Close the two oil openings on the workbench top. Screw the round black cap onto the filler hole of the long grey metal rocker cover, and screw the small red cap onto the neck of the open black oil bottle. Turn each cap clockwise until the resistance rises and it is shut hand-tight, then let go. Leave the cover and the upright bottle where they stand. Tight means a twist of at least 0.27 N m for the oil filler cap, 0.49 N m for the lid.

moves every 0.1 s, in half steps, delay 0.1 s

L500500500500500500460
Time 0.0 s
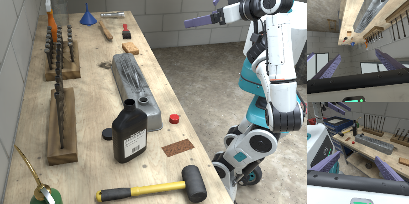C537 R589602572450548428424517563128e660627654 L543586478441545567425501434128e596620396

L487510492496498497460
L466524481492496497460
L450538472481492493460
L443546465467486489466
L446544466460482486500
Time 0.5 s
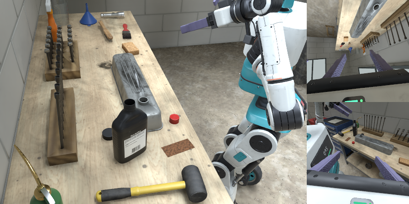C537 R589602572450548428424517563128e660627654 L535592473440554559428497431076e596619396

L452540467457480488500
L456538467457480490500
L460534468459480490500e434458521
L466530473465482493500e448464521
L473524480470486496500e453480519
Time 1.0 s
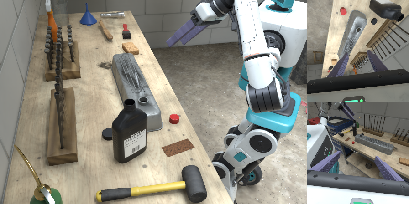C537 R589602572450548428425517563128e660626654 L523602464441576525439477424070e580606399

L478518483476490496500
L480518483481490495500e461498516
L471524477479488495500e504468503
L456536467472484496500e537436495
L443546463474482498500e545426499
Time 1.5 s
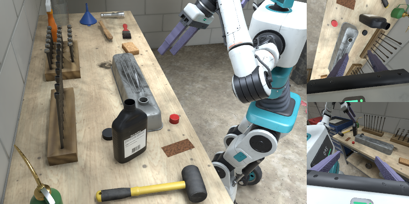C537 R589602572450548428424517563128e660627654 L515609457444583496447460425070e571601403

L429556463488482500500e541446498
L419566460502484502500e523484495
L417570457510486503500e507512493
L419574460512488502500
L422578464513488492500
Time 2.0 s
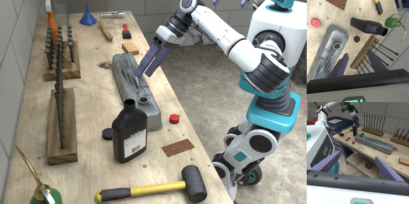C537 R589602572450548428424517563128e660626654 L494626446446583483459457419070e578591403

L428578467515488480500e444552512
L438578468515488468500e415592526
L450576470516488460500e398624547
L459576478516490458500e399616570
L462572484514492458500e408582585
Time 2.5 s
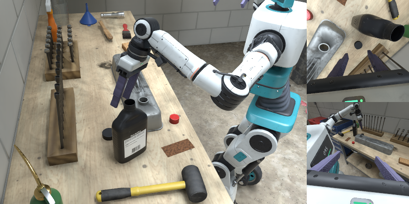C537 R589602572450548428425517563128e660626654 L477647437473596492461481410070e559611409

L466570487512494463500e423538580
L466568487508496471500e444506566
L472554488502498484500e463500547
L479538493499500494500
L488520496
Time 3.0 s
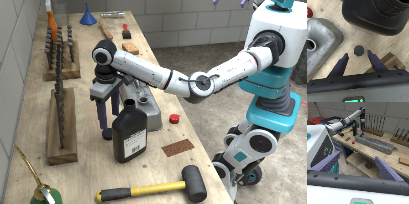C537 R589602572450548428425517563128e660626654 L469664433500600501462500407070e540622428

hold
hold
L498498500
hold
L500502500
L498518500
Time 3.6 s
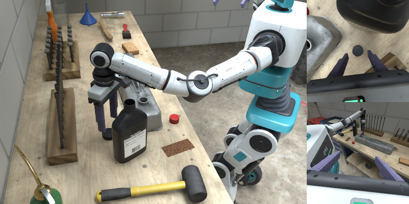C537 R589602572450548428424517563128e660626654 L468667433500600500462500407070e539622430

L498536500
L498550502
L498552500
L500542500502500502500
L500526500
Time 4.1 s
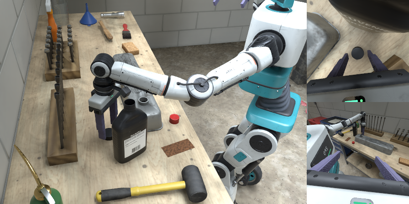C537 R589602572450548428424517563128e660626654 L467677433500600500462500407070e540625429

L500512500
hold
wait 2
L500500498500500500460
L500500500500500500460
L500500500500500500460
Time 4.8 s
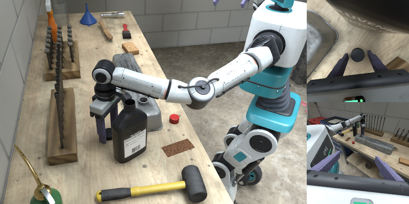C537 R589602572450548428424517563128e660626654 L467680433499600500462500407070e542627428

hold
hold
L500500500500500500460
L500500500500500500490
L500500500500500500490
L500488502500500500490
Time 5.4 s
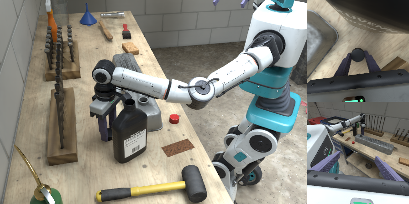C537 R589602572450548428424517563128e660626654 L467680433499600500462500408047e542627428

L503462507
L510436518
L521416534
L522416542499500508500
L515438535496500526500e538480449
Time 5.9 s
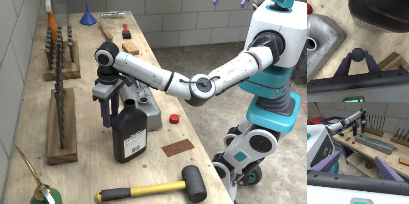C537 R589602572450548428424517563128e660626654 L470667437499600500462500408047e541623427

L508462527498490538500e564470425
L503472523503470545500
L501474522514448544500
L504474525526430540500
L508478526536418532500
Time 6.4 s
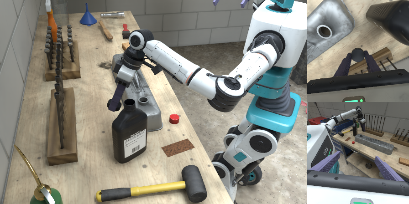C537 R589602572450548428424517563128e660627654 L472655445461592495494492401047e557614410

L512484526542414516500
L514490526547412507500
L515492524548410505500
L517496525545410499500
L520502525543412484500
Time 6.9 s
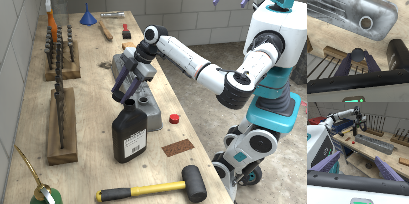C537 R589602572450548428424517563128e660627654 L476651452454589494569532435047e562608407

L522508526538414473500
L526512526532416462500
L529512525524422459500e438532562
L525512524514432462500e454500548
L521510521509444469500e469490534
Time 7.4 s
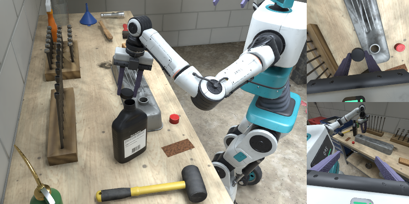C537 R589602572450548428425517563128e660626654 L483653459486599498598514514047e547621420

L517508519505456481500e483488518
L510506512501470490500
L505502505
hold
L500500500500500500500
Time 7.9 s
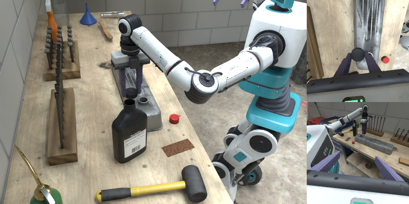C537 R589602572450548428424517563128e660627654 L486655463500600499591500542047e542619425

hold
L506500499
L523502497e517490478
L537504495502500500500e530484464
L546508493e536484459
L543510494
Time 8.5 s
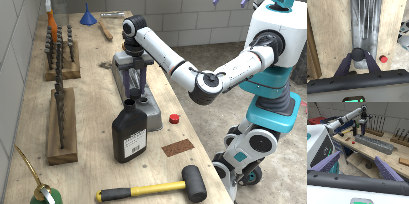C537 R589602572450548428424517563128e660626654 L490655462500600499591501542047e546617421

L531510497
L516510498
L508508499
L502506500
L498504500
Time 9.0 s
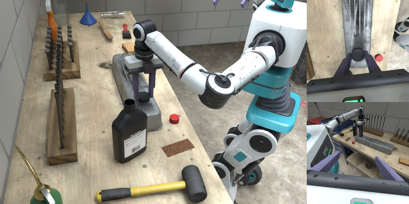C537 R589602572450548428424517563128e660627654 L498658462500600500591500542047e552615415

L498506500
L500510500
L500514500
hold
hold
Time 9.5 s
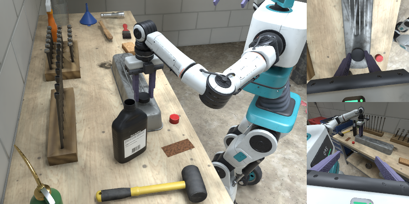C537 R589602572450548428424517563128e660626654 L498659462500600500591500542048e552615415

hold
hold
hold
hold
L498510498
L500508500
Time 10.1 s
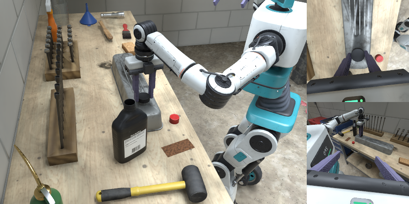C537 R589602572450548428424517563128e660627654 L498659462500600500591500542047e552615415

hold
L502508498
hold
hold
L503506496
hold
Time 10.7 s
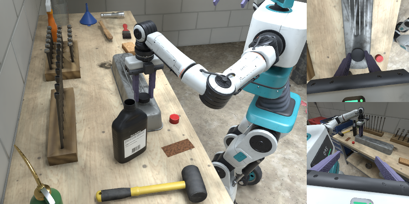C537 R589602572450548428424517563128e660627654 L498659462499600500591500542047e552615415

L499508496
L500502498
L502504500500500500500
L502506500502502500500
L500506500504502501500
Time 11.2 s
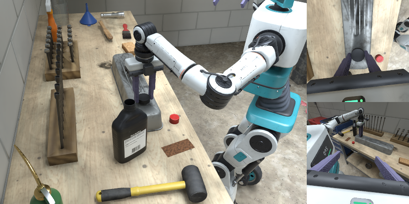C537 R589602572450548428424517563128e660626654 L498660462500600501591500542047e553615414

L500508500
L500508502502500502500
L500508502
L500510502502500500500
hold
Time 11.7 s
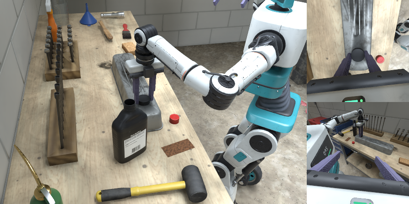C537 R589602572450548428424517563128e660626654 L498661462499600503591500541047e554614413

L500510502502500500500
hold
L500510502502500498500
L500508502
hold
L498502500500500500500
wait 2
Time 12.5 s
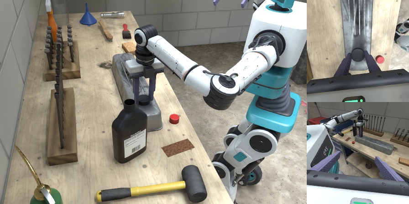C537 R589602572450548428424517563128e660627654 L498661462499600503591500541047e554614413

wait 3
L498504500
L498506500500520500500
L498506500500558502500
L498504500499582504500
L498504500499590504500
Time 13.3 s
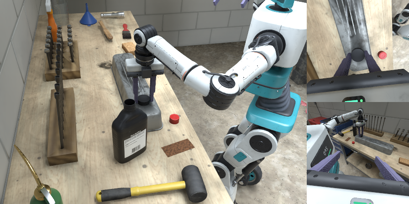C537 R589602572450548428424517563128e660626654 L498661462499600504599500514047e554614413

L498504500499592506500
L498504500499592506500
L498504500499590508500
L498504502501590508500
L498504502503592509500
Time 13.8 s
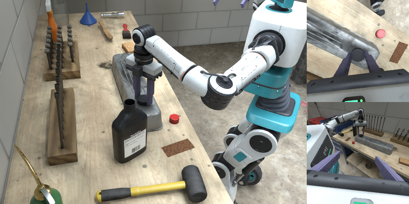C537 R589602572450548428424517563128e660627654 L498661462501600502575501434048e553615414

L498506502503592507500
L500506502503592507500
L500506502503592505500
L500506502503592505500
L500506502503592505500
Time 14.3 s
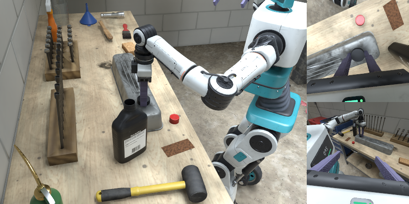C537 R589602572450548428424517563128e660627654 L498662462499600502506502400047e553615414

L500506500502590502500
L500508500502590502500
L500508500501592504500
L500508500499592504500
L500508500497592504500
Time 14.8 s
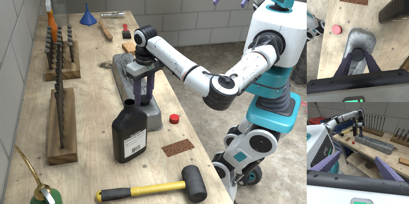C537 R589602572450548428424517563128e660627654 L498662462499600504422502438048e554615413

L500508500497592504500
L500508500497590506500
L500508498499590508500
L500508498499592508500
L500506498499592506500
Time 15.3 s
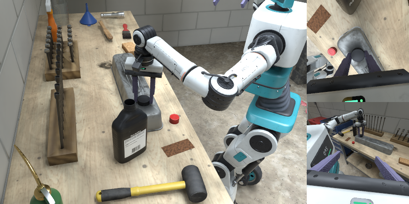C537 R589602572450548428424517563128e660627654 L498662462500600504402499519048e554615413

L500506498499592506500
L500506498499592508500
L498504498501592508500
L498504498501592506500
L498504498501590504500
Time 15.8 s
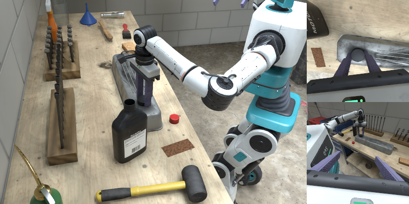C537 R589602572450548428424517563128e660627654 L498662462500600502452498588048e553615414

L498504500503590505500
L498504500503590505500
L498504500503592507500
L498504500501578504500
L498504500502542502500
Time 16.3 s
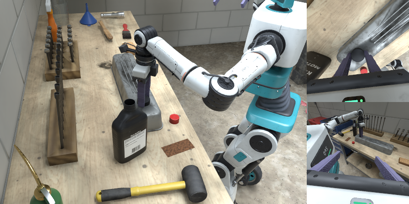C537 R589602572450548428424517563128e660626654 L498662462499600503528498596048e554615413

hold
hold
L500500500500500500500
hold
hold
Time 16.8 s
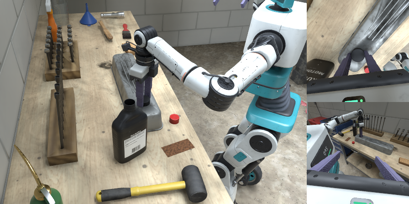C537 R589602572450548428424517563128e660627654 L498662462499600503545498589047e554615413

hold
L500500500500500500510
hold
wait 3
L498500500502474500500
L498500500502432498500
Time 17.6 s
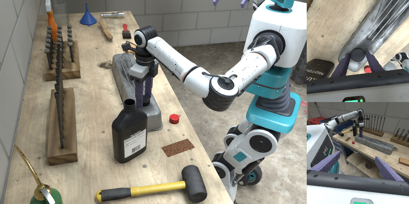C537 R589602572450548428424517563128e660626654 L498662462499600503545498589057e554615413

L500498500501408496500
L502500500501402496500
L500500500501400496500
L500500500503400496500
L500500502502428498500
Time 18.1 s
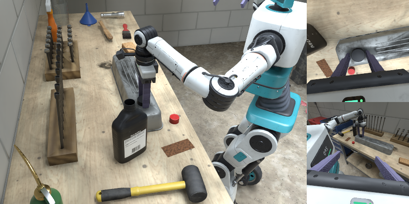C537 R589602572450548428424517563128e660627654 L498662462499600503465497593057e554615413

L500500500500468500500
L500500500
hold
L500500500500502500460
L500500500500502500460
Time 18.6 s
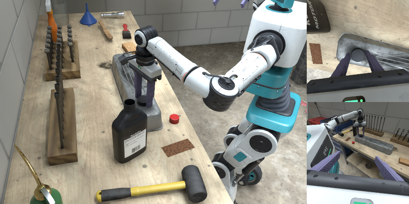C537 R589602572450548428424517563128e660627654 L498662462498600503436496576057e554615413

L500500500500500500460
hold
L500500500500500500460
L500500500500500500490
L500500500500500500490
L500500500500524500490
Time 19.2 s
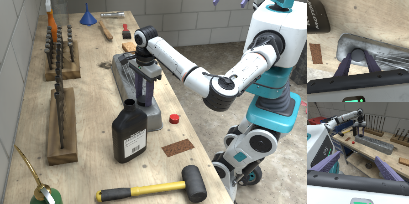C537 R589602572450548428424517563128e660627654 L498662462498600503436496577048e554615413

L500500500500560502500
L500500500500580502500
L500500500499586504500
L500500500499576504500
L500500500499560504500
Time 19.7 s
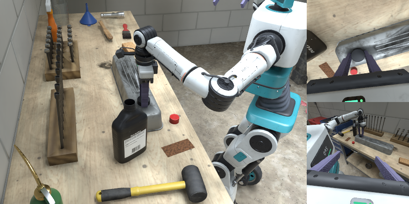C537 R589602572450548428424517563128e660627654 L498662462499600504485496599048e554616413

L500500500499538504500
L502500500500520502500
hold
hold
L502500498500504498514
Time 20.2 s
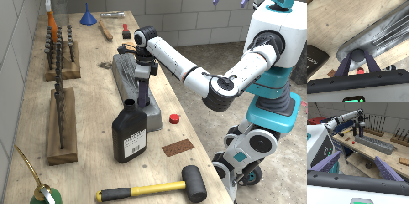C537 R589602572450548428424517563128e660627654 L498662462498600503513497599048e554616413

hold
hold
hold
L502500500502504500500
hold
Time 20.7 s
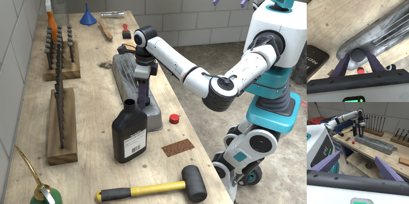C537 R589602572450548428424517563128e660627654 L498662462499600503514497599062e554616413

L500494500500498500500
L500476498500488500500
L502458498499472504500
L504454499502442516500
L505456497503416531500
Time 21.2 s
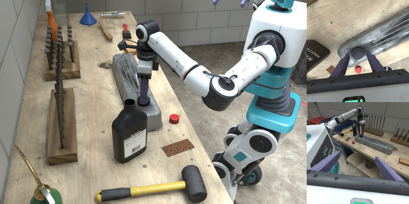C537 R589602572450548428424517563128e660627654 L498656461495600503498497600062e554615413

L509466493509408538500
L513478494514408541500
L519488493522410540500e574454465
L523496493531410535500
L525502494538410528500
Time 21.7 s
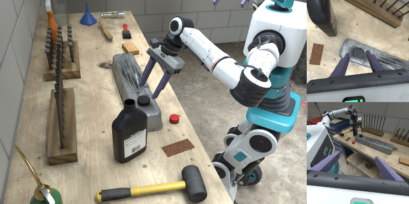C537 R589602572450548428424517563128e660626654 L501649460462592496432475569062e570603403

L525506494544412519500
L525508496549412511500
L527510496551410508500
L527512496550412505500
L529514496550412503500e523502493
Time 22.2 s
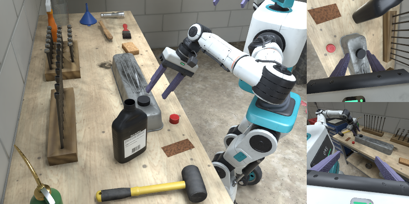C537 R589602572450548428424517563128e660626654 L509651458450586494416450479062e583597400

L529516494550410501500e521506493
L529520496549412497500
L531522497546412487500
L533524497542412476500
L535528497536412465500
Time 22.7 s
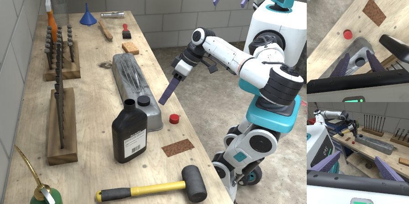C537 R589602572450548428424517563128e660626654 L517656457457590495468480407062e587598398

L537528497531416458500
L535526499520426461500
L531526499511438467500
L525526498506456477500
L519522497502474484500
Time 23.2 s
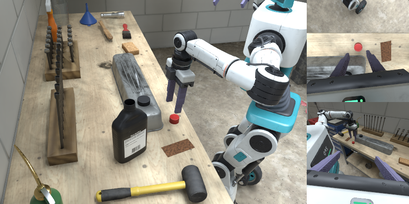C537 R589602572450548428424517563128e660626654 L527664457496600500544502410062e580599400

L510512500501488494500
hold
hold
L498502500
L498520502
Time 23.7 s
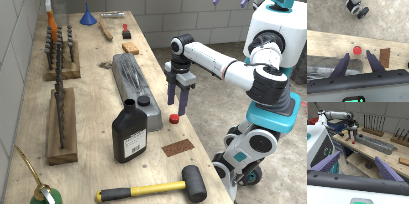C537 R589602572450548428424517563128e660626654 L529666457500600500551500414062e579599400

L499538504
L500550502e494508501
L498552500
L498540500
L500524500
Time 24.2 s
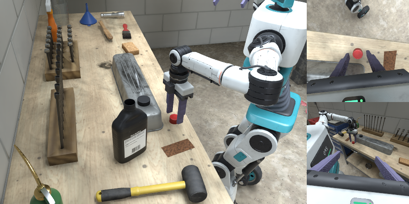C537 R589602572450548428424517563128e660626654 L528677457500600500551500414062e577600401

L502510502
hold
L500500500
hold
L500500500500500500460
L500500500500500500460
L500500500500500500460
hold
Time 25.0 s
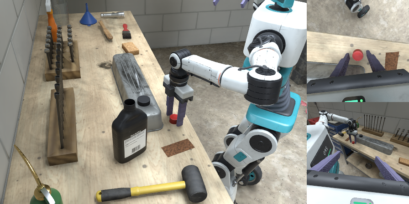C537 R589602572450548428424517563128e660626654 L529680457500600500551500414062e577600401

hold
L500500500500500500460
L500496500
L498472500
L498444500500496502500
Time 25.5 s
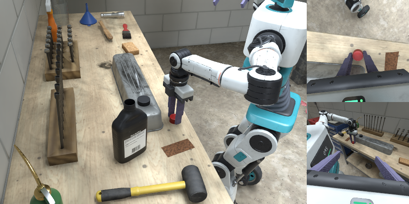C537 R589602572450548428424517563128e660626654 L529680457500600500551500414038e577600401

L496418497497480510500
L491398495493460517500
L487398490490450529500
L482406487488444541500e498508500
L474408482491436549500e490508502
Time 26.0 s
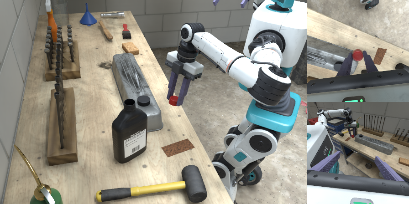C537 R589602572450548428424517563128e660626654 L526654455482598492574508433038e580599400

L469404477499430550500e491488505
L462404470514422541500e505460507
L455406463528416530500e527430508
L442418453537414524500e548402517
L431432447539416520500e537416522
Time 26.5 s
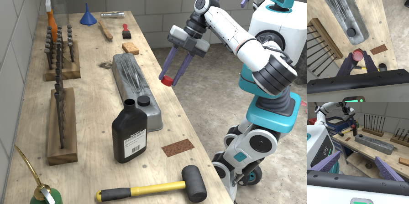C537 R589602572450548428424517563128e660627654 L516628447460589478591542502038e582591401

L428450443540420506500e493454521
L430470441542424490500e467458529
L438488444540434478500e452458537
L449496452532446472500e444454550
L452504456524454473500e438452562
